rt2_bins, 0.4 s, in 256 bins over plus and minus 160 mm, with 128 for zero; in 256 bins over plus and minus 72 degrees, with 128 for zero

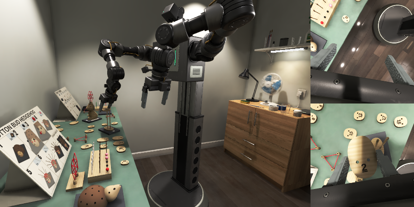R 491 -239 199, 13 -51 -85, -97 -25 0, 57. L 440 275 323, 0 -26 -97, -100 -2 0, 104. Base. Camera 859 845 480, -58 -78 -22, -80 59 2

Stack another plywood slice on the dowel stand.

0 105 99 124 128 127 127 146 128 128 128 128 128 128 14 128 128 128
